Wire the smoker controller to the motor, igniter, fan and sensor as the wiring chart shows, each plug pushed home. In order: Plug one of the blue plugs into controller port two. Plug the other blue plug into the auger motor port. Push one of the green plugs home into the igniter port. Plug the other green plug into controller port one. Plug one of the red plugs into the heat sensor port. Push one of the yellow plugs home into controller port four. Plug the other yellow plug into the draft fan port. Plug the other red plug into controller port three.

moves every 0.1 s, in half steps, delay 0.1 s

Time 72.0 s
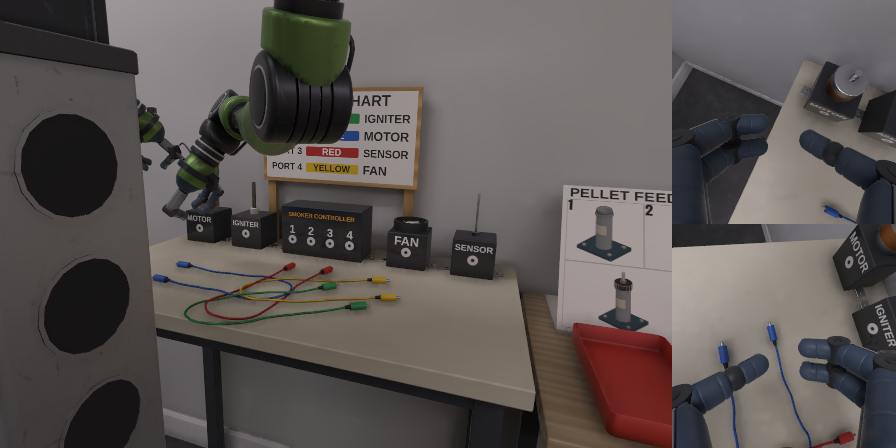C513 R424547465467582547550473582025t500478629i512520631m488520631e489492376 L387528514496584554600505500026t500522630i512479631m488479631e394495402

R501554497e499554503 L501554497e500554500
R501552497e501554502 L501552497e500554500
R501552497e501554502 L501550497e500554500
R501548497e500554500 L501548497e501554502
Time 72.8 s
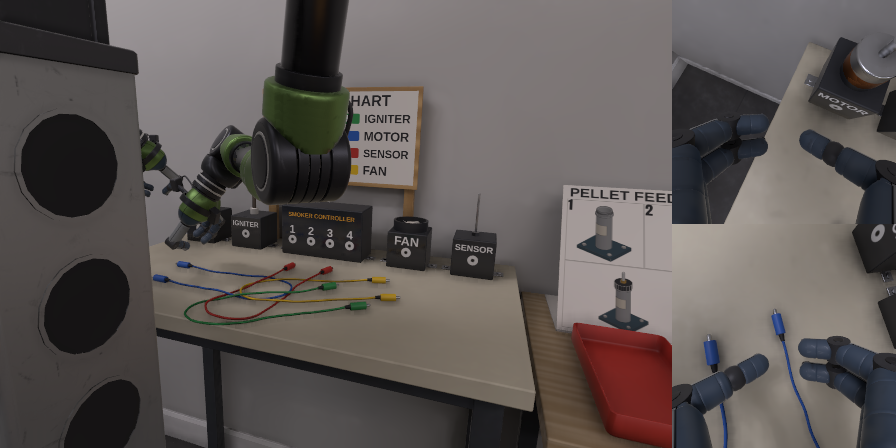C513 R424562465467582547550473582025t500478629i512520631m488520631e489510376 L387543514496584553600505500026t500522630i512479631m488479631e394513403

hold
hold
R494506502493500494500
R490514508484500487500
R483520516475500482500
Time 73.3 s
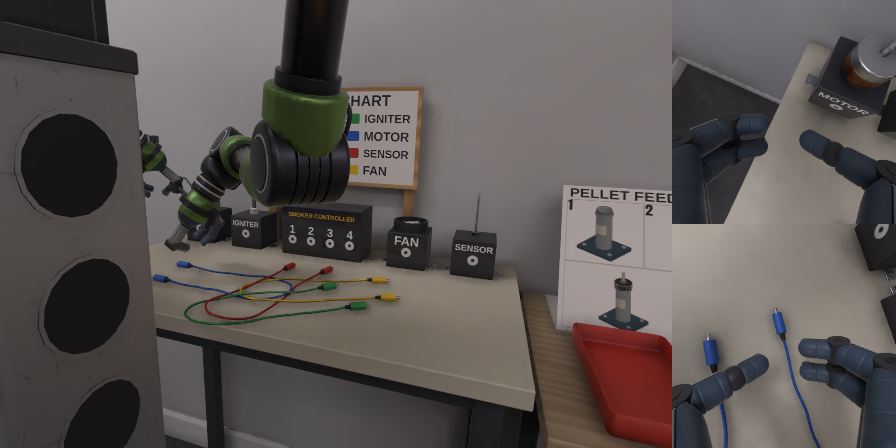C513 R424563466468583545550474583025t500478629i512520631m488520631e489511376 L387543514496584553600505500026t500522630i512479631m488479631e394514403

R481524517471500477500
R480524519468500476500
R480524519468500476500
R480524519468500476500
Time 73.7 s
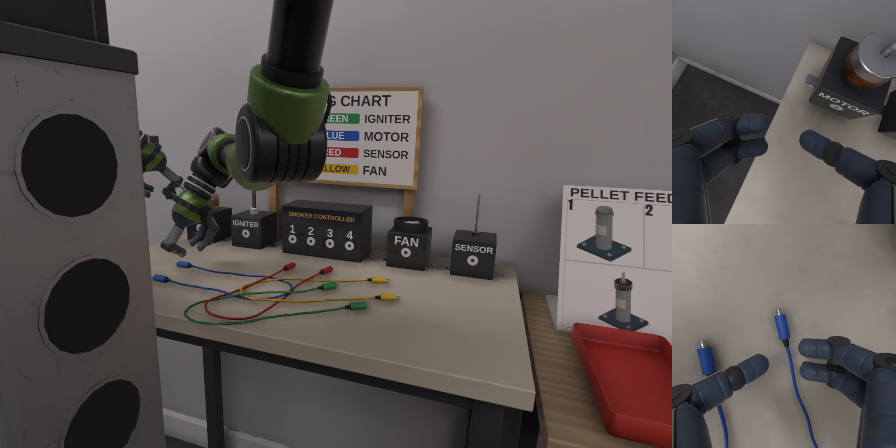C513 R421568469479593531547482586025t500478629i512520631m488520631e482506388 L387544514496584553600505500026t500522630i512479631m488479631e394514403

R481526517468500476500
R484534513474500480500
R489540509480500484500
R494540502
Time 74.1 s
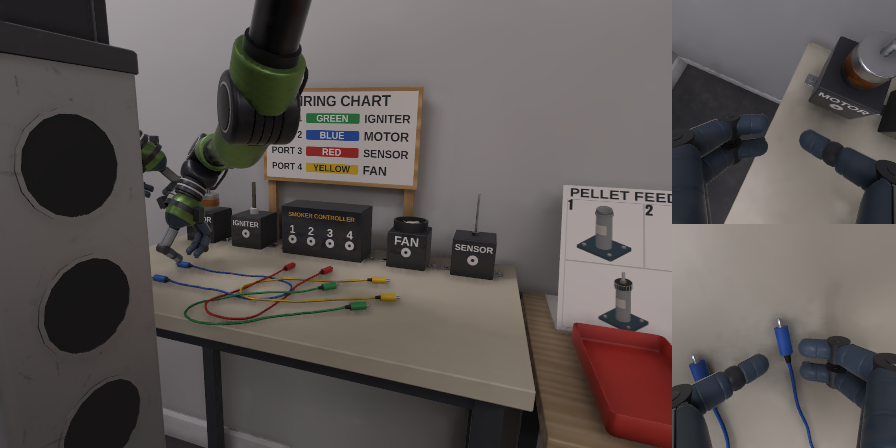C513 R418574472491599515545491589025t500478629i512520631m488520631e472494405 L387544514496584553600505500026t500522630i512479631m488479631e394514403

R499532498
R503520497
R503510497
R503508497
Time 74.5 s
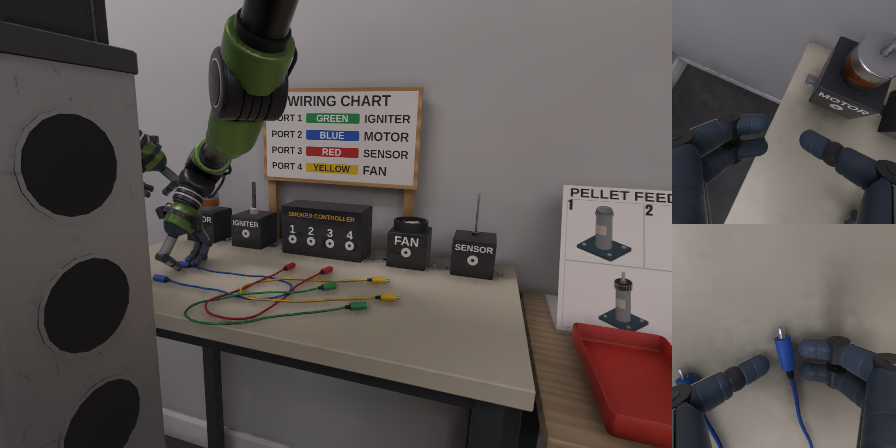C513 R417578472494599511545493589024t500479628i512520631m488520631e467485413 L387543514496584554600505500026t500522630i512479631m488479631e394514402

Rt500498502
hold
Rt500498503
Rt500502502i500495500m500495500
Rt500503502
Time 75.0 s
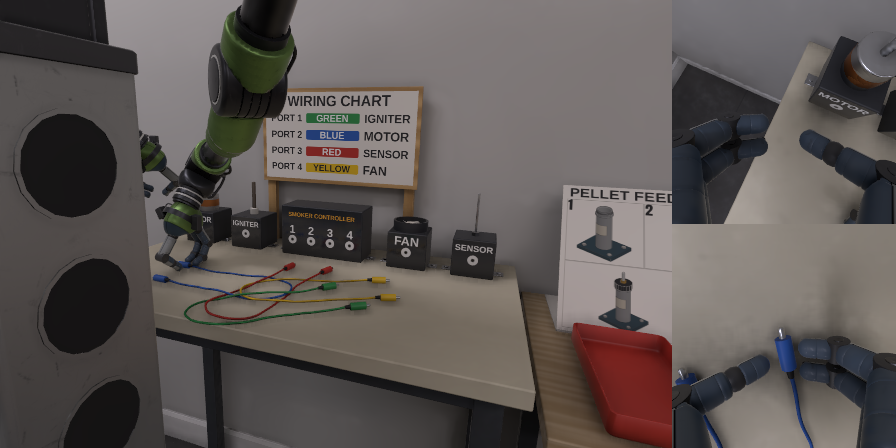C513 R417578472494599511545493589024t500479628i512520631m488520631e467484414 L387543514496584553600505500026t500522630i512479631m488479631e394514403

Ri500495500m500495500
Rt500503502i500495500m500495500
Rt500503502i500495500m500495500
Rt500503502i500495500m500495500
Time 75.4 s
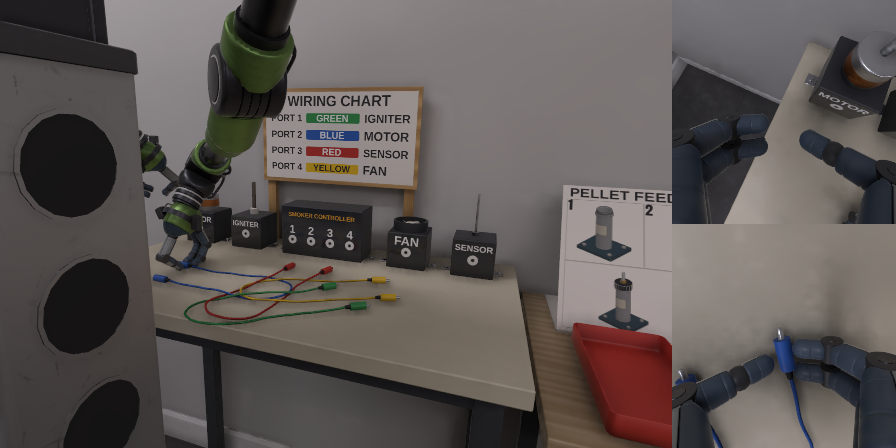C513 R417578472494599511545493589014t500484628i512515631m488515631e467484414 L387543514496584553600505500026t500522630i512479631m488479631e394514403

Rt500503502i500495500m500495500
Rt500499501i500499499m500499499
Rt500506496i500494496m500494496
Rt500513491i500489493m500489493
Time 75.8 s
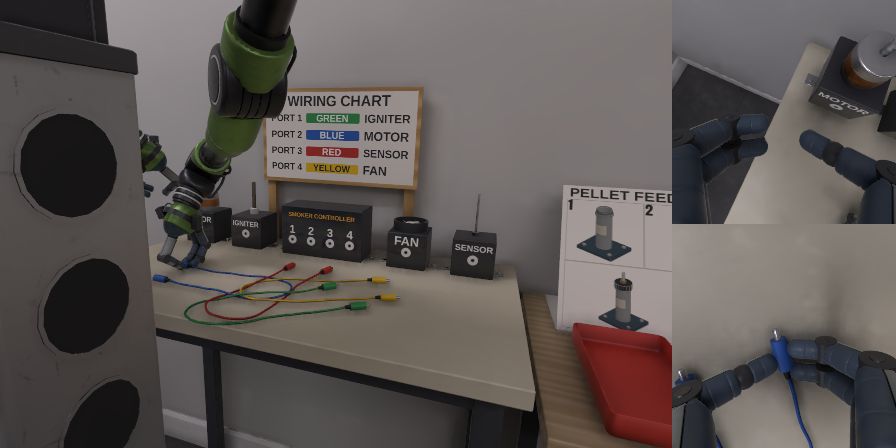C513 R417578472494599511545493589009t500486628i512512631m488512631e467484414 L387543514496584554600505500026t500522630i512479631m488479631e394514403

Rt500518487i500485490m500485490
hold
Rt500516490m500486492
Rt500515490
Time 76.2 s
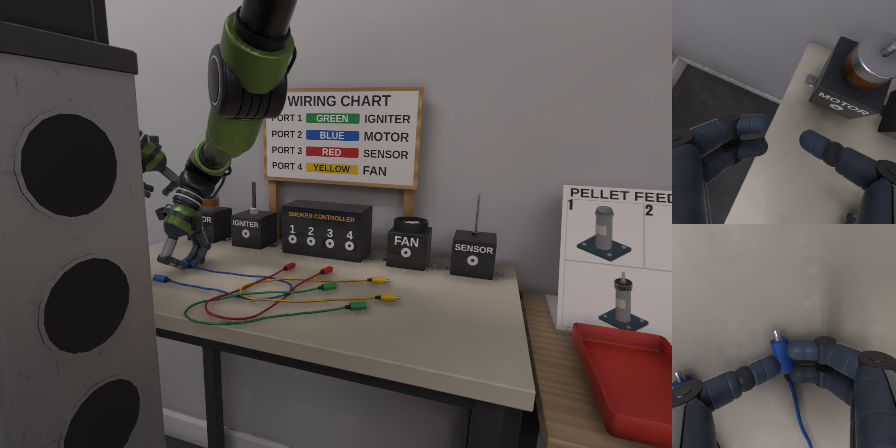C513 R417579472494599511545493589005t500489625i512511629m488511629e467484414 L387543514496584553600505500026t500522630i512479631m488479631e394514403

R503494497
R503482497
R506462498501502502500
R507438497501504502500
R521430498504512505500
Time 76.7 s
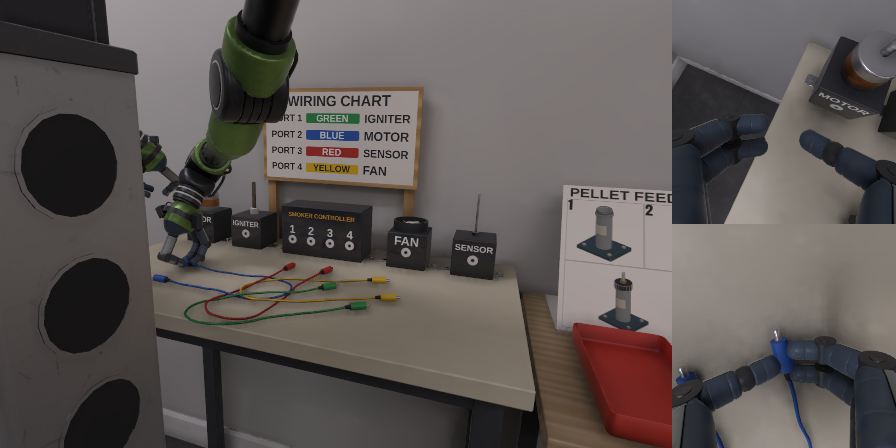C513 R417576472494599511545493589005t500489625i512511629m488511629e468487411 L387544514496584553600505500026t500522630i512479631m488479631e394514403

R537434500509522511500
R554444504511532517500
R562452504514538518500
R567458505515542520500
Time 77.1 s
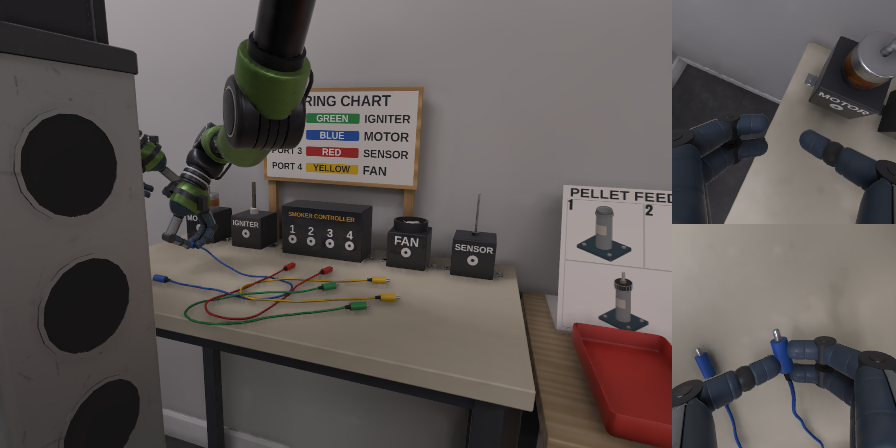C513 R422566473490598516555492583005t500489625i512511629m488511629e476497402 L387543514496584553600505500026t500522630i512479631m488479631e394514403

R567462505515542520500
R568464506516544522500 L501498497
R568466506515544520500
R568470506515544520500
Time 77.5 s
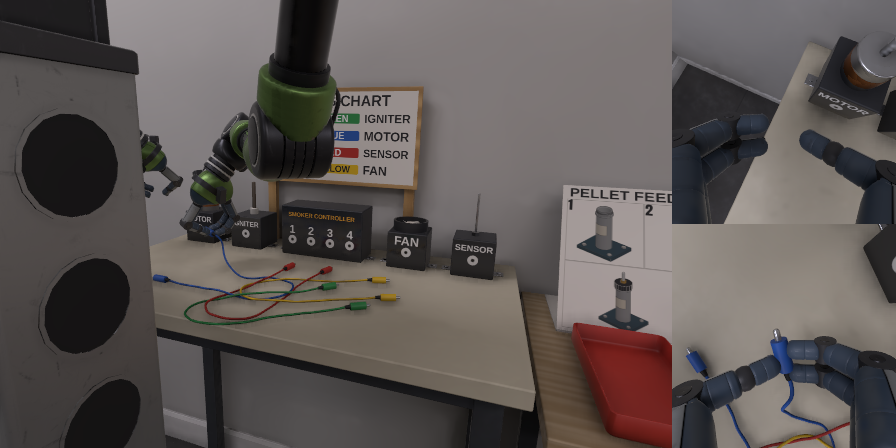C513 R433559474484595527574493567005t500489625i512511629m488511629e486505391 L387543514496584553600505500026t500522630i512479631m488479631e394514403

R568474506514544518500
R566480507513544516500
R566486507512546512500
R566494507509548511500
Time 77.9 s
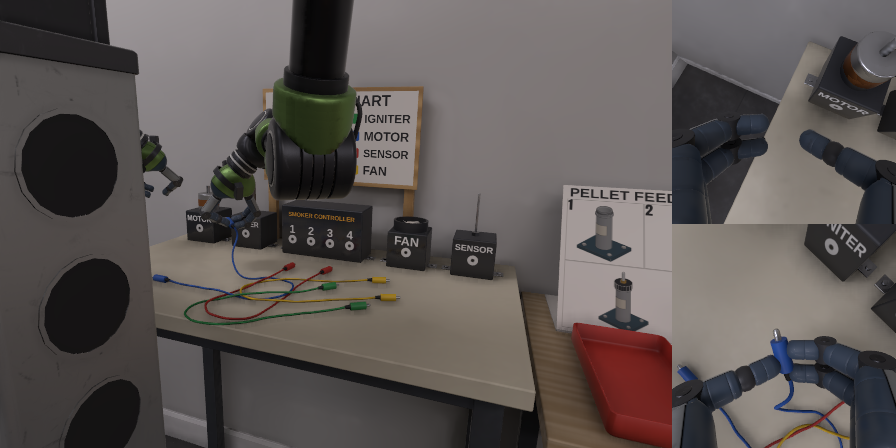C513 R444555476483591538589498546005t500489625i512511629m488511629e493510380 L387543514496584553600505500026t500522630i512479631m488479631e394514403

R566500507508548510500
R568506506508548508500
R566510507507548506500
R566516507504550505500
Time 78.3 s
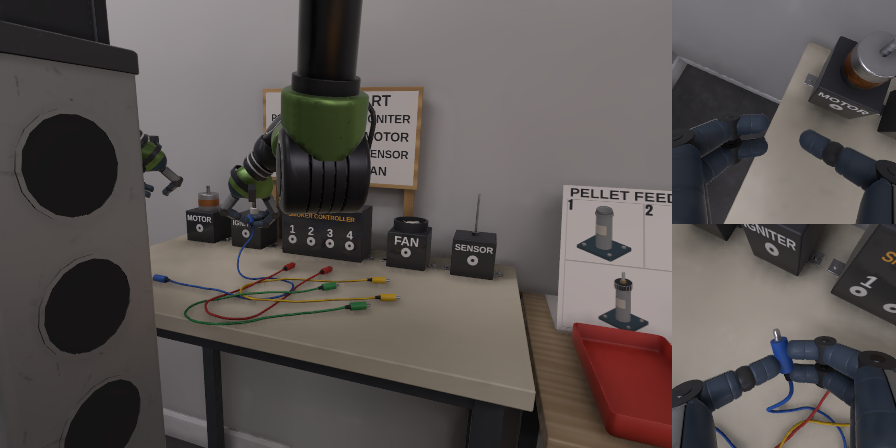C513 R455554478489588546598502520005t500489625i512511629m488511629e496512371 L387543514496584553600505500026t500522630i512479631m488479631e394514403

R564522508502550504500
R564526508502550504500
R563528511501548502500
R562530509501548502500
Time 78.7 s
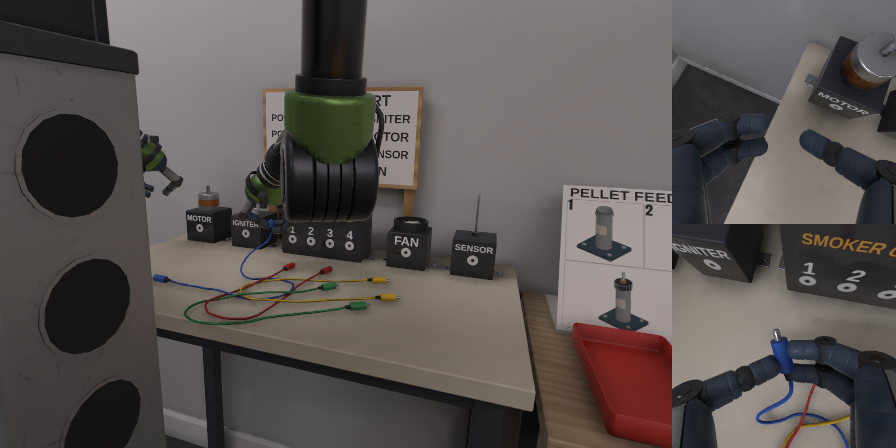C513 R466558480500587549600504492005t500489625i512511629m488511629e498513366 L387543514496584553600505500026t500522630i512479631m488479631e394514403

R562530509501548502500
R557526507501544502500
R546520507500536500500
R532514504500526500500
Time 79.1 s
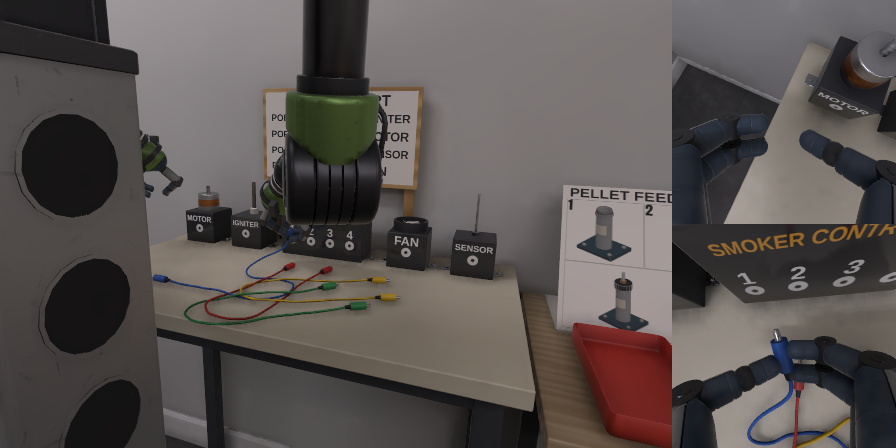C513 R476563482512587547594505465005t500489625i512511629m488511629e499514364 L387543514496584553600505500026t500522630i512479631m488479631e394514403

hold
hold
R504500498502502499500
hold
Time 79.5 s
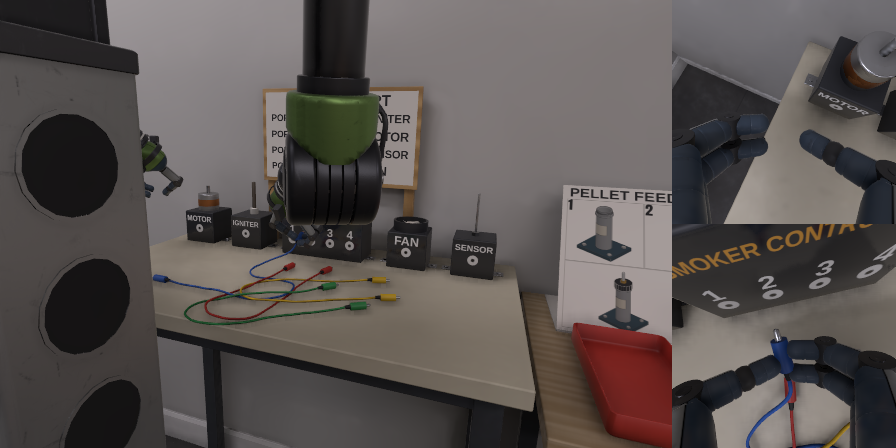C513 R480565483517588545589506455005t500489625i512511629m488511629e499514364 L387543514496584553600505500026t500522630i512479631m488479631e394514403

R501498497
R501498497500500500500
R501502502493500503500
R503506507483502507500
